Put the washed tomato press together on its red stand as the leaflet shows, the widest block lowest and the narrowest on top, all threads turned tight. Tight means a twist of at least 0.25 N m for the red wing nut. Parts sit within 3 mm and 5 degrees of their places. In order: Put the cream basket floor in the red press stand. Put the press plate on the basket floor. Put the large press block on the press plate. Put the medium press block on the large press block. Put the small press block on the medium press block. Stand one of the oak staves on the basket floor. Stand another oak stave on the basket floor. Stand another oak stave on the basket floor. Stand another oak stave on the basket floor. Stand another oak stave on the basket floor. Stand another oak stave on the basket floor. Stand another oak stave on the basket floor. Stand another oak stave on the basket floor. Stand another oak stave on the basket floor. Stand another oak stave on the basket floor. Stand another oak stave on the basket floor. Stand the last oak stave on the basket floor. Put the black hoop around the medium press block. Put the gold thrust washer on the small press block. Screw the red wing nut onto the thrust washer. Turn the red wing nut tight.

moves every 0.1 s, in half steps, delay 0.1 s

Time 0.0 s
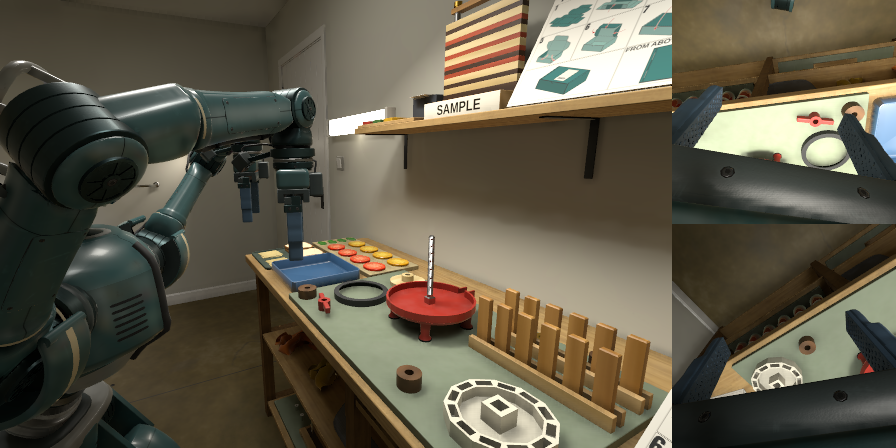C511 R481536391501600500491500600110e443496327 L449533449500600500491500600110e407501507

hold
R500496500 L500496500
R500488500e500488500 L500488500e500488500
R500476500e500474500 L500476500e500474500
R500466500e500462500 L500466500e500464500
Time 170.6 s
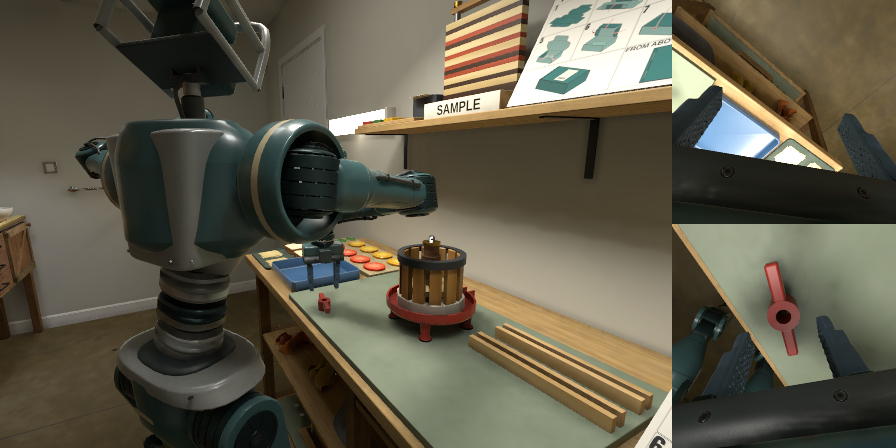C511 R487592486500600500598500522060e540521434 L403527514500600500418500557110e336500495

R500514500
R500530502
R500546502
R500550502502500500500
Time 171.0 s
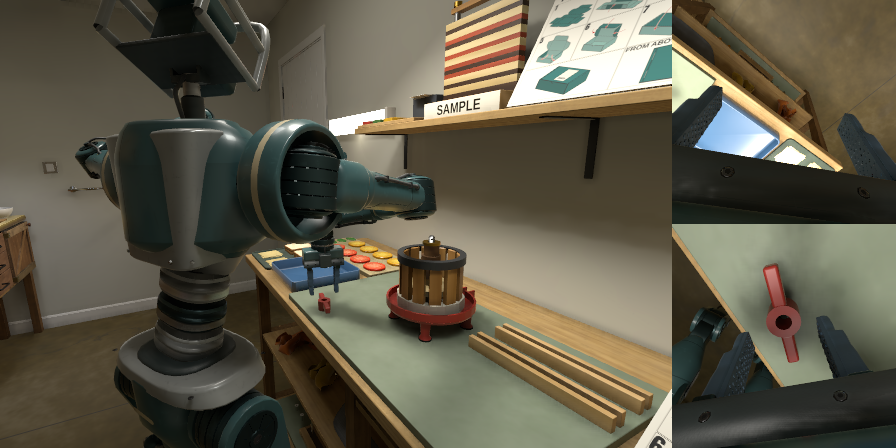C511 R487597487500600500598500522060e539523435 L403527514500600500418500557110e336500495

R500544500
R500532500
R500524500
R500514502500500500460
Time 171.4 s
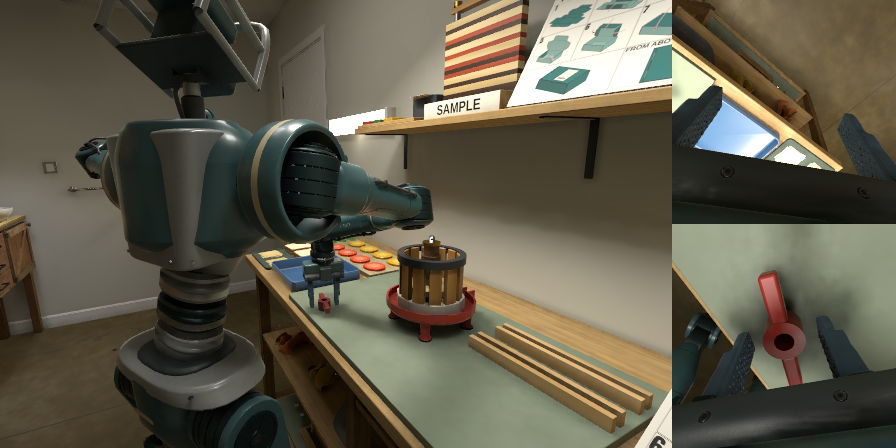C511 R487605487500600501598500522060e538528434 L403527514500600500418500557110e336500495

R500506500500500500460
R500502500500500500460
R500500500500500500460
R500500500500500500460
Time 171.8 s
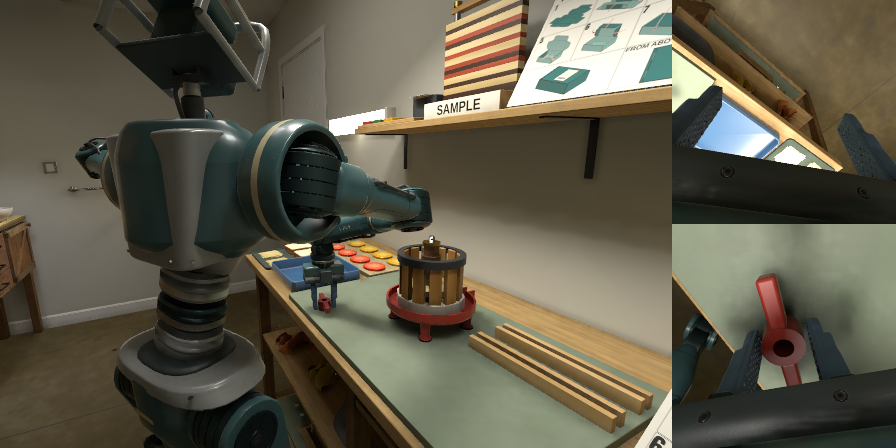C511 R487607487500600501598500522042e537529435 L403527514500600500418500557110e336500495

R500500500500500500464
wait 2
R500492500
R500478500
R510454496
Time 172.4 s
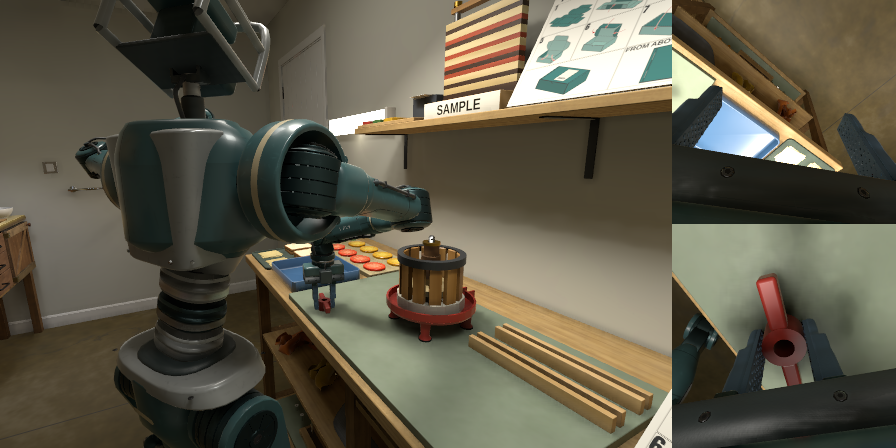C511 R487607487500600501598500522036e537529434 L403527514500600500418500557110e336500495

R526428491500498500500
R549408486500492500500
R571402477500486500500
R583404471498482500500
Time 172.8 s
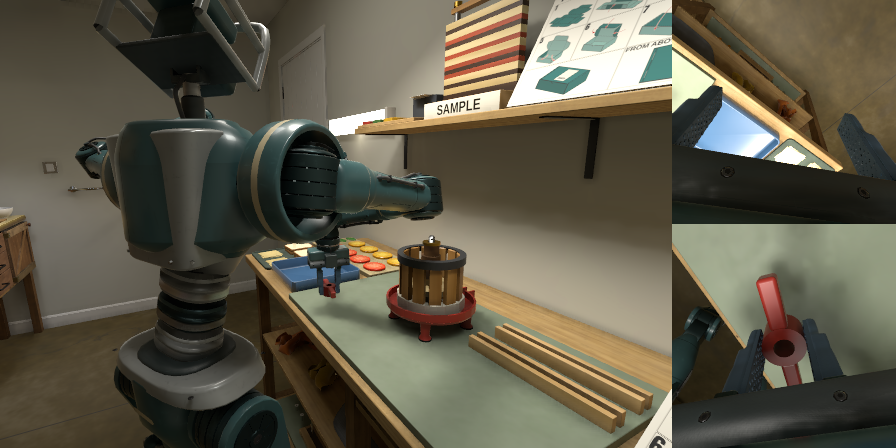C511 R493592485500600501597500525036e544521431 L403527514500600500418500557110e336500495

R587406470498480500500
R589406472500478500500
R589406472500476500500
R589406470498476500500
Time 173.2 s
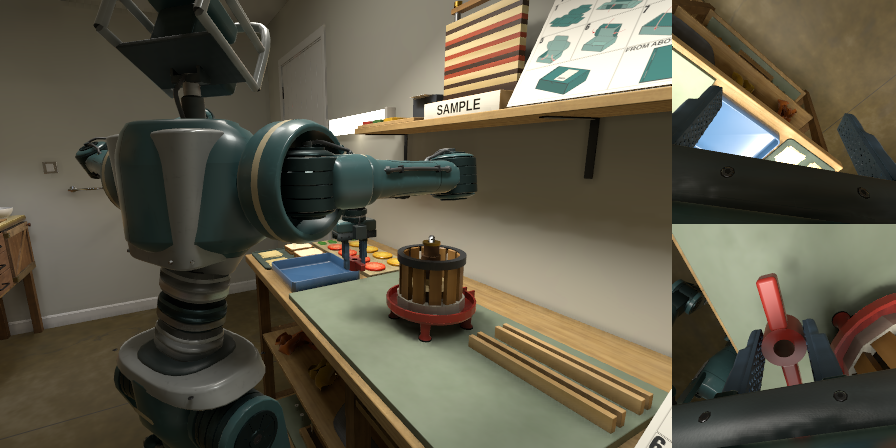C511 R509575479500600501593500537036e555509417 L403527514500600500418500557110e336500495

R591406470498478500500
R593408470500478500500
R595414470500478500500
R599428468498480498500e510472446
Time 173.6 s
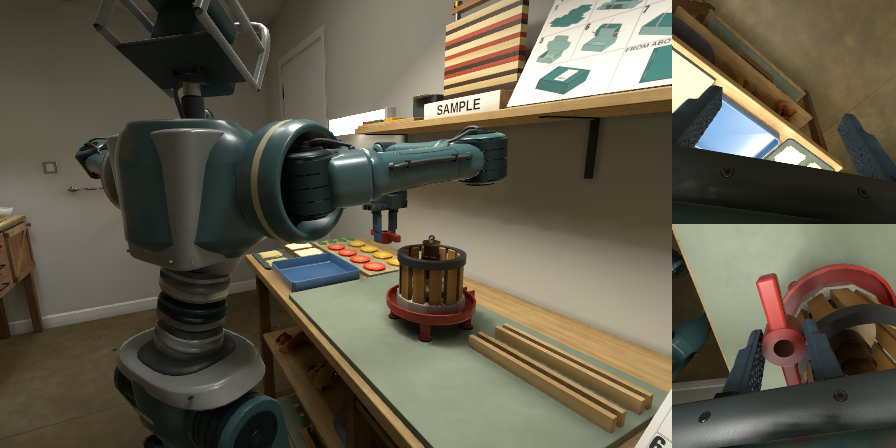C511 R531552472500600501584500554036e561501402 L403527514500600500418500557110e336500495

R601446466498484498500e508480448
R587474470500488500500e508496456
R563504479e507508468
R536524490e505514482
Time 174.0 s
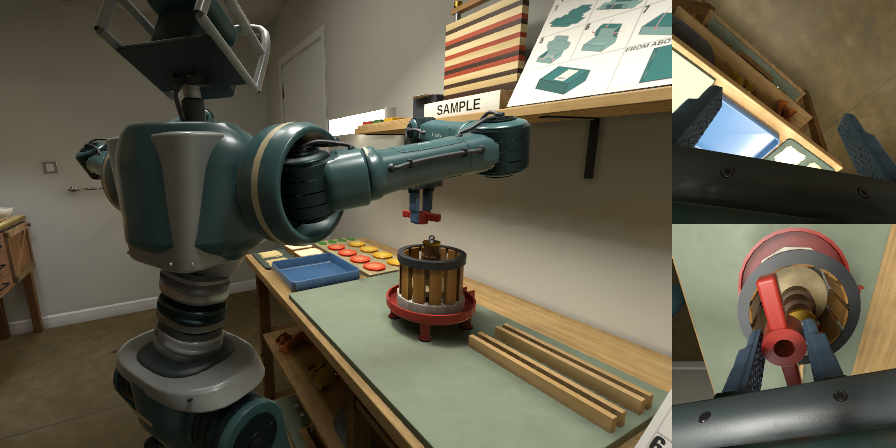C511 R552540465500600501577499564036e563497391 L403527514500600500418500557110e336500495

R514528497e502510494
R502520500
R498508500
hold
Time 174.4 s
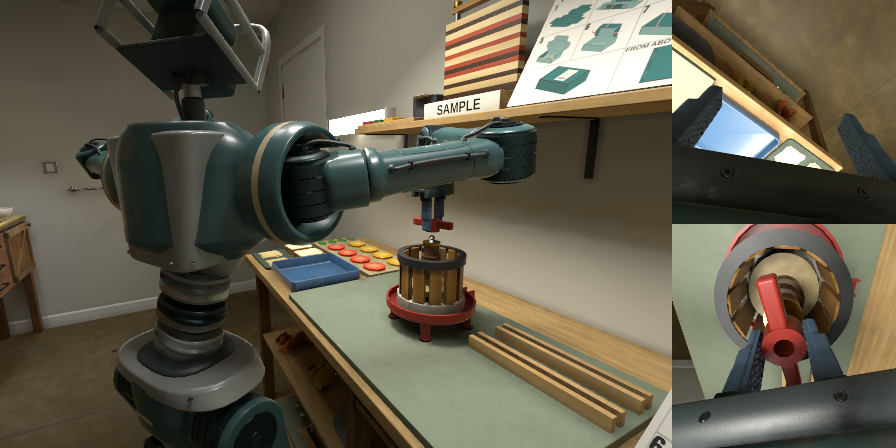C511 R557546464500600501576499565036e564500389 L403527514500600500418500557110e336500495

R500498500
hold
R500500500500498500500
R498506500
R498508502
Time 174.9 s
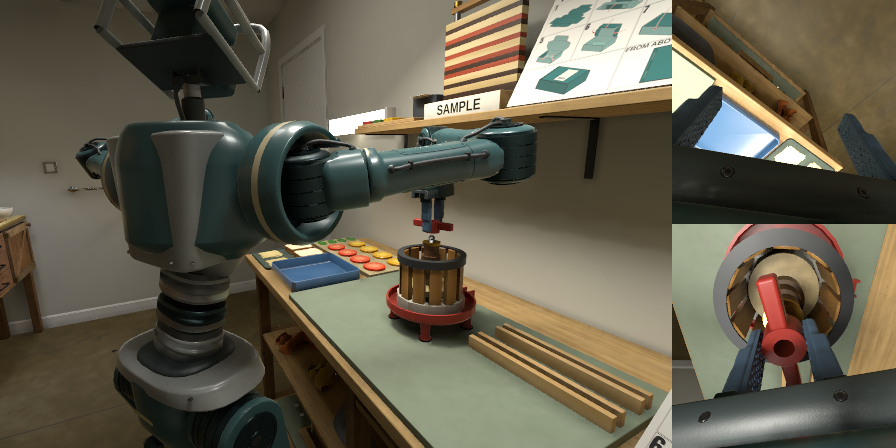C511 R557546464500600501576499565036e564500389 L403527514500600500418500557110e336500495

R500508502
R500506500
R500504498
R500504500
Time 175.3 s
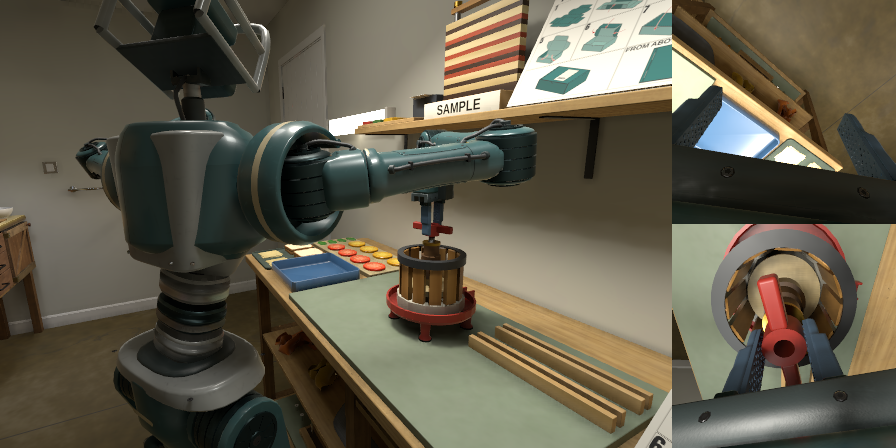C511 R557548464500600501576499565036e564501389 L403527514500600500418500557110e336500495

R500504500
R500508500
R500498500
hold
hold
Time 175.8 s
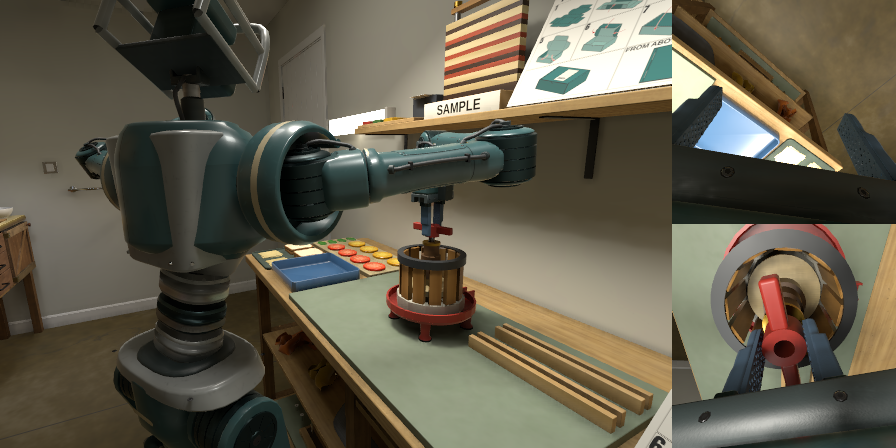C511 R557549464500600501576499565036e564501389 L403527514500600500418500557110e336500495

hold
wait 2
R500498500498546500500
R500498500500592498500
R500498500500610498500
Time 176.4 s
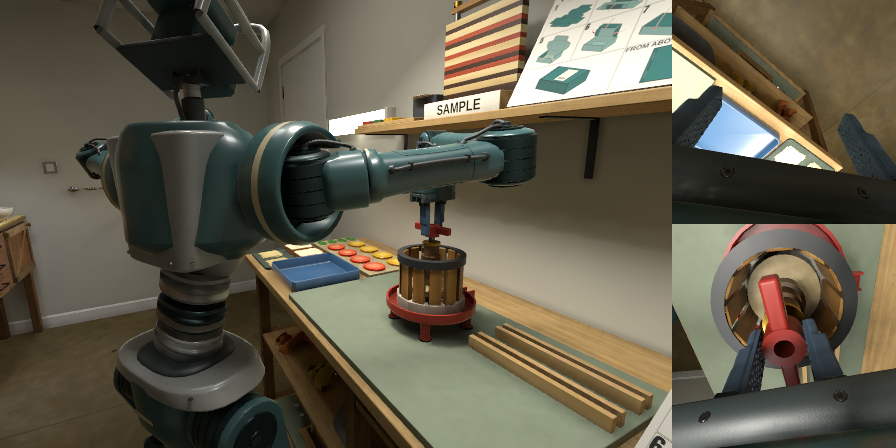C511 R557549464500600501589499546036e564501389 L403527514500600500418500557110e336500495

R500498500500612498500
R500498500500612498500e500494498
R500498500500612498500
R498498500500612498500
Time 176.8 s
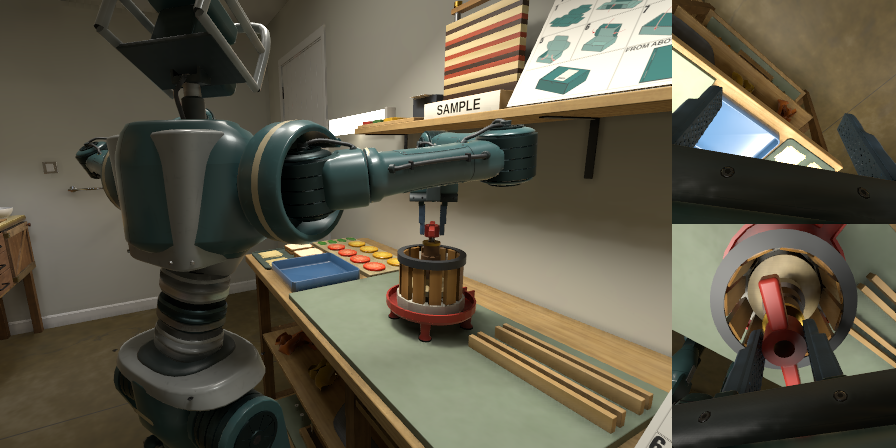C511 R557549464500600501594500466036e564501389 L403527514500600500418500557110e336500495

R498498500500612498500e498490502
R498498500500612498500
R498498500500612498500
R498498500500612498500
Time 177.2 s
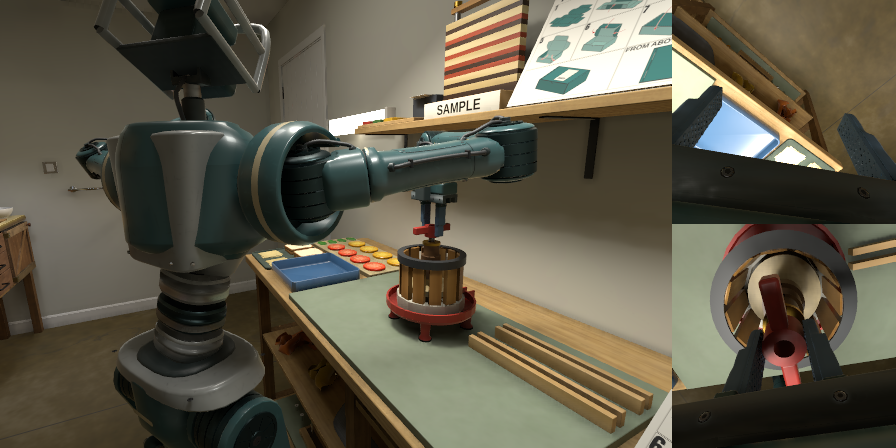C511 R557549464501600501537501407036e564499388 L403527514500600500418500557110e336500495

R498496500500606498500
R498496500500566498500
R498496502500524500500
hold
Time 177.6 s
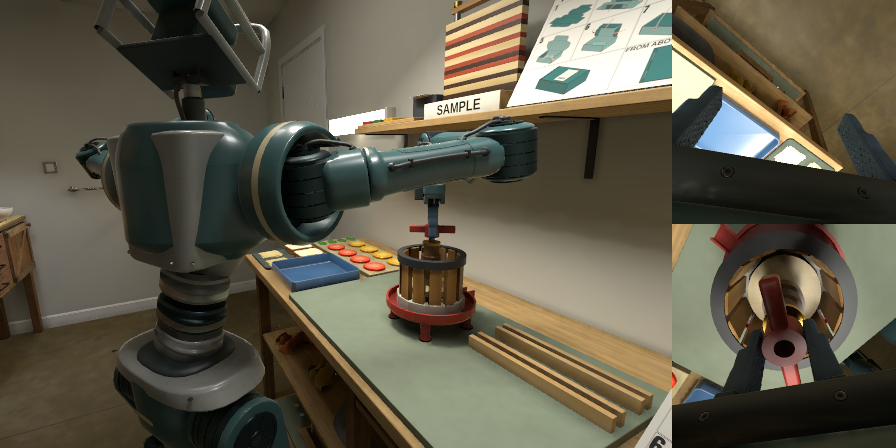C511 R557549464501600501478501402036e564499388 L403527514500600500418500557110e336500495

hold
R498498502500500500514
hold
hold
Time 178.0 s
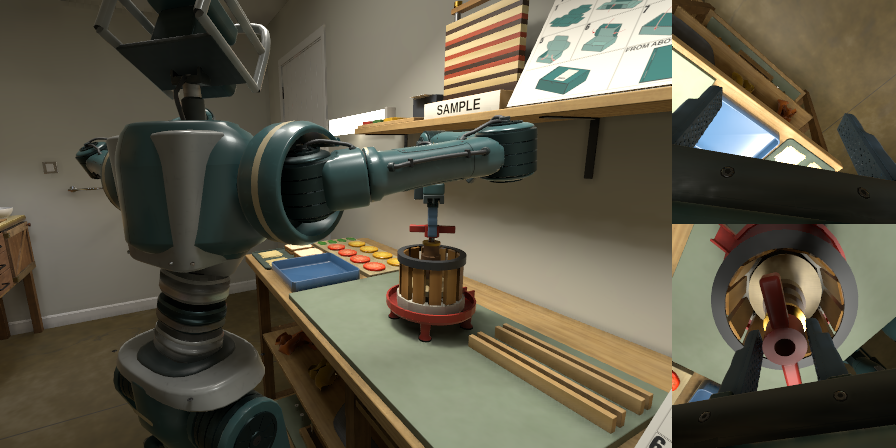C511 R557549464501600501477501403045e564499389 L403527514500600500418500557110e336500495

hold
R500494498
R500482498
R500470498
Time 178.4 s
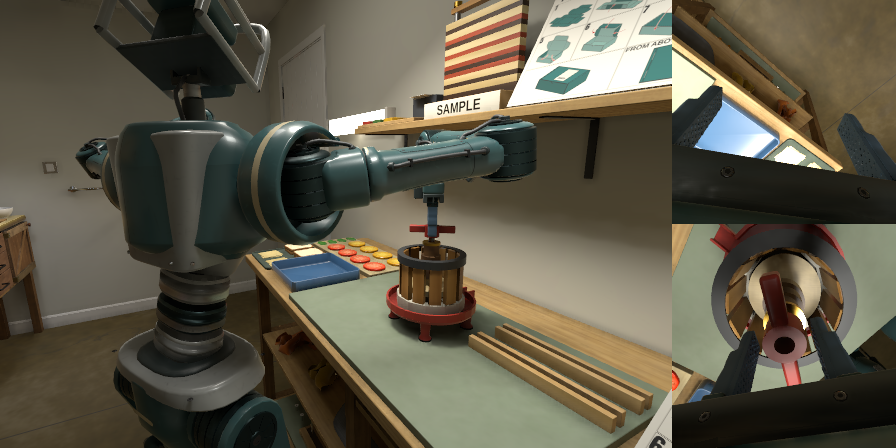C511 R557548464501600501477501403050e564499389 L403527514500600500418500557110e336500495

R500464494502500498500
R497470482504500494500
R491482466506500490500e502488456
R488492453508500488460
